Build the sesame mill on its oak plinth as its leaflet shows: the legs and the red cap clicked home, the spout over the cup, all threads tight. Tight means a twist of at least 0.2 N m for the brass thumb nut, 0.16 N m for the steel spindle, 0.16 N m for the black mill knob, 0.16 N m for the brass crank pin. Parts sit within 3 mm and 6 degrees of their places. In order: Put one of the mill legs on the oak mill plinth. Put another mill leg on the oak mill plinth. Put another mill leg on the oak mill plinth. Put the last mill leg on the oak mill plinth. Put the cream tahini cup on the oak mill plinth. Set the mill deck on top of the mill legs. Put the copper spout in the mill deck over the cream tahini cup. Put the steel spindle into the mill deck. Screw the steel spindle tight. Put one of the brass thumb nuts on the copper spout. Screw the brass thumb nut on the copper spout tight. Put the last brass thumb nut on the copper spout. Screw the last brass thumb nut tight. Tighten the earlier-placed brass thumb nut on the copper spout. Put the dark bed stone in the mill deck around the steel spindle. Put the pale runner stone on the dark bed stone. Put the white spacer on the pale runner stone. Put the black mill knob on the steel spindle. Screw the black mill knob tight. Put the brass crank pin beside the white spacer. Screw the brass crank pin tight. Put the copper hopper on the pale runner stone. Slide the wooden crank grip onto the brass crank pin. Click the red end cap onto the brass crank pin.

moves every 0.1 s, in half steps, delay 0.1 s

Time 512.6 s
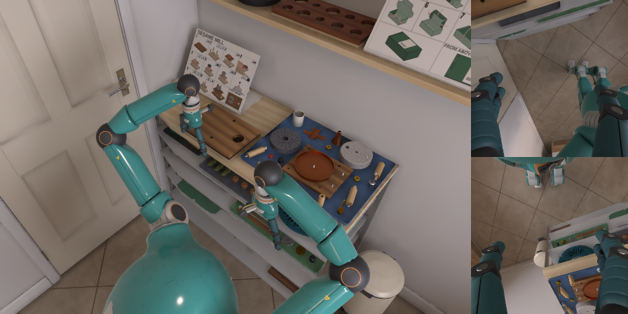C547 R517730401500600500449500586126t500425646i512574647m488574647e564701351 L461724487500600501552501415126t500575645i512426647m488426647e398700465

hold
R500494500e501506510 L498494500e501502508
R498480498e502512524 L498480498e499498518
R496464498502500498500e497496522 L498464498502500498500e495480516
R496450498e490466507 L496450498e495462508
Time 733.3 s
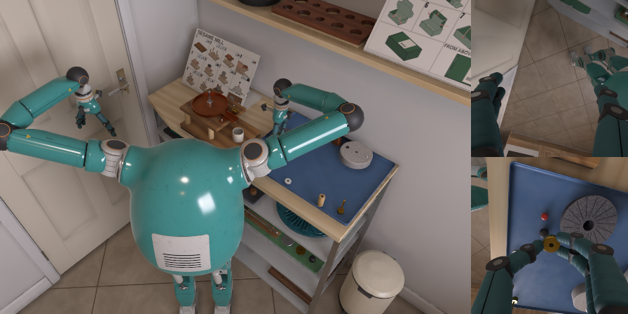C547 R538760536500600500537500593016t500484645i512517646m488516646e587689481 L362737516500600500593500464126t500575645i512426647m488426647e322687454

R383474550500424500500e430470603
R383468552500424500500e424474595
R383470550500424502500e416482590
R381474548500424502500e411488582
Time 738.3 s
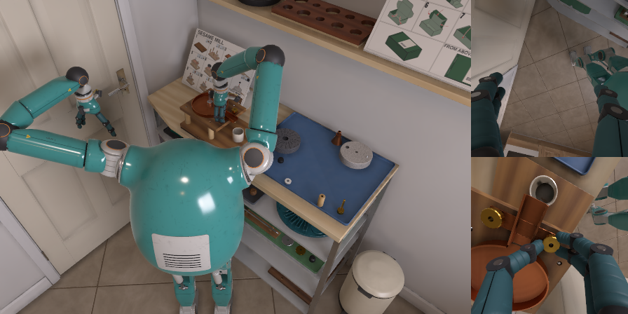C547 R482760560500600500466500406014t500484645i512517646m488514646e526660515 L362737516500600500593500464126t500575645i512426647m488426647e322687453

R504504498500616498500e473486490
R504506496498612500500t500525487i500477490m500484493e486494497
R500500500500496500500e500500500 Le500502498
hold
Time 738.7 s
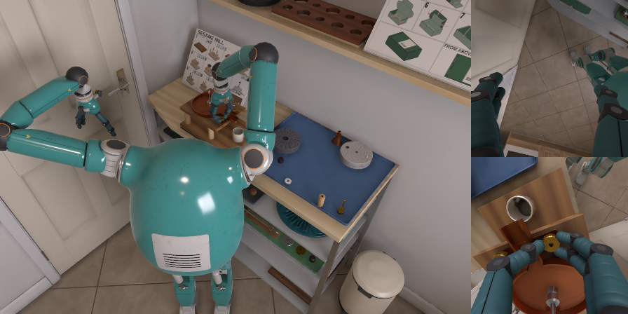C547 R483760560500600500411500454013t500485644i512517646m488514645e520657513 L362737517500600500593500464126t500575645i512426647m488426647e322687453

Rt500525487i500480492m500480491
hold
hold
R500502500500512500500e502502502
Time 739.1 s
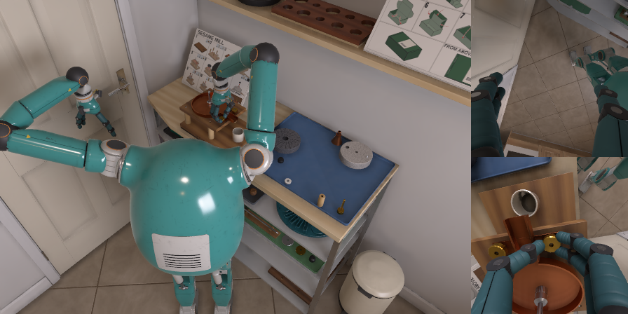C547 R483759560501600501423501436013t500485644i512517646m488514646e521657513 L362737516500600500593500464126t500575645i512426647m488426647e322687453

R502506500500526500500e512508505
R502506498498532500500
R502506498498532500500i500478490e512508505
R502506498500534500500e512508507
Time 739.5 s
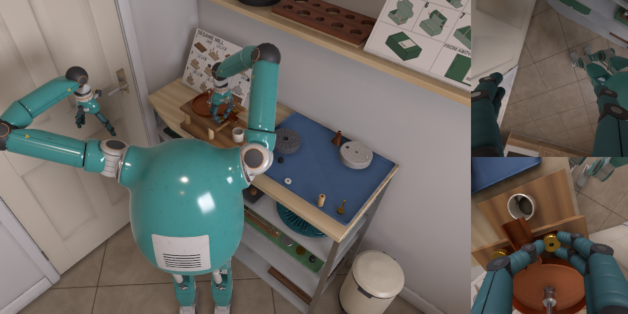C547 R483760560500600500414500450013t500486644i512518646m488514645e522658514 L362736516500600501593500464126t500575645i512426647m488426647e322687453

R502504498500534500500e510506505
R502504498500526500500
R502504498500518498500e504504502
R502504498500514498500
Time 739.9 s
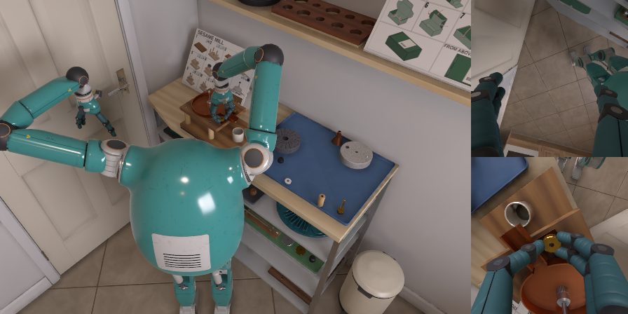C547 R483760560499600500405499468013t500485644i512518646m488514645e525659514 L362737516500600500593500464126t500575645i512426647m488426647e322687454

R502504498500512498500
R502504498500510500500e502502502
R502504498500512500500e506504504
R502504498500520498500e506504504
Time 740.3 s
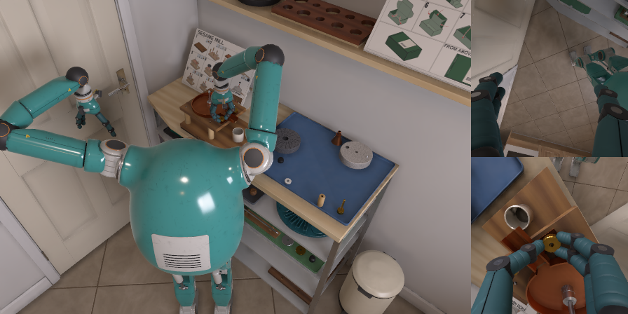C547 R483760560499600500403499477014t500485644i512518646m488514645e525659515 L362737516500600500593500464126t500575645i512426647m488426647e322687454

R502502498500528498500e508508505
R502502498500532500500e508506503
R502504498500532500500e508506503
R502504498500532500500
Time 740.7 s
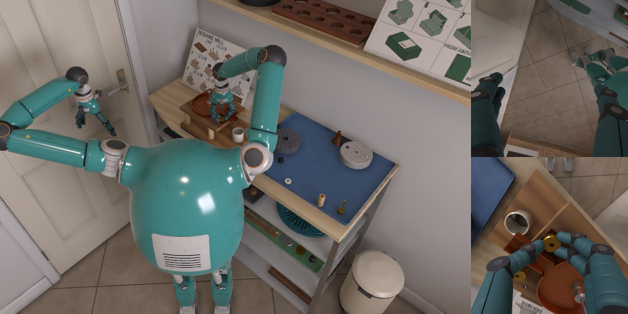C547 R483760560500600500400500497014t500485644i512518646m488514645e527660515 L362737516500600500593500464126t500575645i512426647m488426647e322687453

R500504498500530498500
R500504498500520498500
hold
hold
